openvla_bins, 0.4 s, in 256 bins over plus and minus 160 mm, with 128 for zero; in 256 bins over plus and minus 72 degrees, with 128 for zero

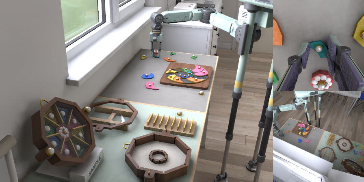R 132 -253 2116, 0 89 45, -98 -8 17, 30. Base. Camera 756, 0 -89 -45

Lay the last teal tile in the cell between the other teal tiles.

128 128 128 128 129 128 0 128 128 128
